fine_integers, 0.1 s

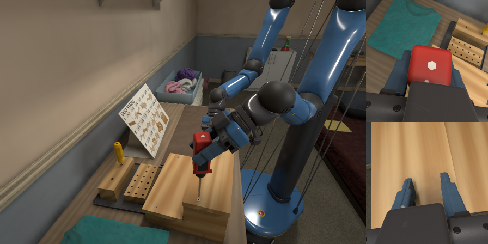R 524 276 208, 27 69 -68, 93 -37 0, 40. L 617 484 370, 77 -1 -64, -2 -100 -1, 46. Base. Camera 692 841 681, -9 -85 -52, -99 11 0
52423,27553,20833,-20883,-14162,-9164,4025,61727,48382,37043,-28396,345,-13365,4600,0,0,0

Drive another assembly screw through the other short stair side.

52406,27574,20124,-20964,-14193,-8973,4025,61922,48564,36874,-28399,337,-13348,3622,-18,-19,0
